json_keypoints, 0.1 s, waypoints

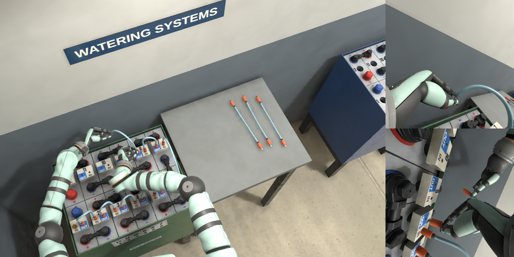R 657 -20 944, 46 -71 -54, 84 54 2, 0, tips 14 30 105, 14 47 105, 6 38 52. L 735 71 985, 4 -92 -38, -100 -4 -1, 0, tips 12 -30 105, 14 -46 106, 6 -38 52. Base. Camera 13 -87 2394, 43 -12 -90, -23 -97 2
{"right": {"points": [601.6, 64.4, 1008.6, 648.3, -25.6, 943.6, 665.2, -14.9, 943.9], "thumb": [13.9, 30.3, 104.8], "index": [13.8, 46.5, 105.3], "middle": [5.6, 37.6, 52.2]}, "left": {"points": [730.2, 181.6, 1030.6, 725.0, 70.2, 985.1, 745.0, 71.0, 985.2], "thumb": [12.0, -30.1, 105.5], "index": [13.8, -46.1, 106.3], "middle": [5.8, -37.8, 51.9]}, "base": [0.0, 0.0, 0.000]}

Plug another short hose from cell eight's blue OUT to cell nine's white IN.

{"right": {"points": [601.4, 65.3, 1007.5, 648.1, -24.7, 942.6, 665.0, -13.9, 943.0], "thumb": [15.0, 54.7, 93.7], "index": [17.8, 24.5, 94.2], "middle": [5.6, 37.6, 52.3]}, "left": {"points": [730.5, 181.4, 1030.8, 725.8, 70.0, 985.3, 745.8, 70.8, 985.7], "thumb": [14.9, -56.8, 93.9], "index": [18.5, -19.2, 93.5], "middle": [5.7, -37.7, 52.0]}, "base": [-0.1, 0.7, 0.000]}
